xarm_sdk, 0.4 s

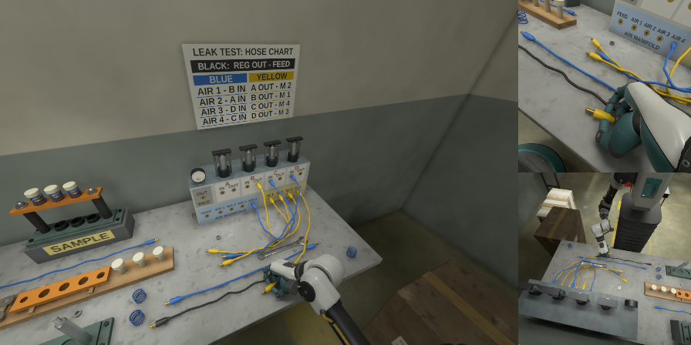R 339 -187 838, -8 38 -92, 98 22 1, 0, tips 18 38 105, 18 63 107, 6 45 63, -10 41 57, -22 41 51. Base. Head -22 33. Camera 82 -37 1500, 77 -31 -56, -38 -93 0
arm.set_servo_cartesian([339.4, -187.0, 838.4, 179.6, -23.1, 103.0])
arm.set_gripper_position(4)
arm.move_thumb(18.4, 38.4, 105.4)
arm.move_index(18.4, 63.1, 107.1)
arm.move_middle(6.5, 44.5, 63.1)
arm.move_ring(-9.8, 41.2, 56.7)
arm.move_little(-21.7, 40.8, 51.2)
base.move(0.0, 0.0, 0.0)
head.move(-22.0, 33.1)

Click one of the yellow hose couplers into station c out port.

arm.set_servo_cartesian([352.5, -197.5, 874.8, 179.7, -23.0, 96.1])
arm.set_gripper_position(1)
arm.move_thumb(21.5, 61.3, 88.7)
arm.move_index(23.0, 38.6, 91.5)
arm.move_middle(6.5, 44.5, 63.0)
arm.move_ring(-10.7, 42.8, 56.1)
arm.move_little(-21.7, 41.7, 50.4)
base.move(-0.1, 0.2, 0.0)
